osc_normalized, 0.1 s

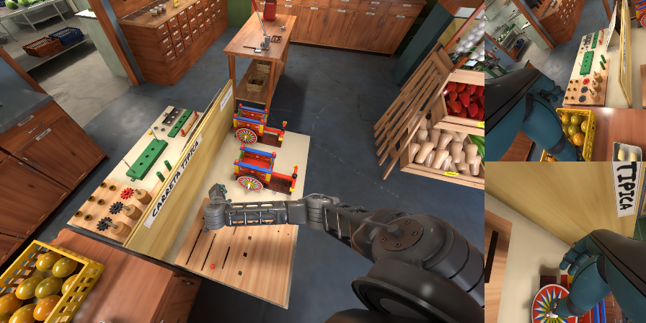R 505 -264 1037, -9 -58 -81, 98 -18 2, 45, tips 15 17 124, 24 77 125, 6 77 125, -10 40 66. L 420 401 1542, 0 0 -100, -88 47 0, 96, tips 15 12 123, 21 -106 124, 4 -106 125, -13 -107 122. Base. Head -48 55. Camera 209 -54 1806, 39 -43 -81, -74 -67 0

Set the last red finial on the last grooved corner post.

[-0.077, 0.129, -0.047, 0.099, -0.006, 0.014, 0.13, 0.000, -0.017, 0.000, 0.000, 0.000, 0.000, 0.000, 0.000, 0.000, 0.000, 0.000, 0.013, 0.000, 0.000, 0.000, 0.000, 0.000, 0.000, -1.00, 0.000, 0.000, 0.000, 0.000, 0.000, 0.000, 0.000, 0.000, 0.000, 0.000, 0.000, 0.000, 0.000, 0.000, 0.000, 0.000, 0.000]
